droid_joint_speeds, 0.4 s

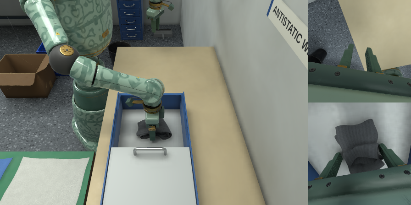R joints 66 42 -87 64 -124 79 -19, 521 -343 30, -1 1 -100, -36 93 1, 88. L joints 77 60 -99 131 96 -94 93, 322 237 138, -1 0 -100, -17 -99 0, 30. Torso joints 396. Base. Camera 733 -886 774, -25 65 -72, 94 35 -1

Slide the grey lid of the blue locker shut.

[0.35, 0.24, -0.04, 0.46, -0.04, 0.39, 0.03, 0.20, 0.00, 0.00, 0.00, 0.00, 0.00, 0.00, 0.00, 0.73, 0.000, 0.000, 0.000, 0.000]
